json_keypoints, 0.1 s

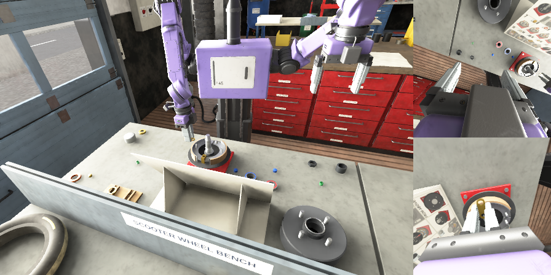R 377 -171 132, 2 7 -100, -98 21 -1, 17. L 508 295 415, 0 0 -100, 0 -100 0, 94. Base. Camera 1104 50 672, -79 -16 -59, -15 99 -7
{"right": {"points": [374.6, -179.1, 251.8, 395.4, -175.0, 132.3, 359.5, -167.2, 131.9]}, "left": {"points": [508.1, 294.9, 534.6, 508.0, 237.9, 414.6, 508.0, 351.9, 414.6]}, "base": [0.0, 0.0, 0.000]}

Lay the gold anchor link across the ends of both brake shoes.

{"right": {"points": [346.9, -117.2, 274.9, 357.7, -114.8, 155.0, 338.2, -110.4, 155.0]}, "left": {"points": [508.1, 294.5, 534.7, 508.1, 237.5, 414.7, 508.1, 351.5, 414.7]}, "base": [0.1, 0.0, 0.000]}
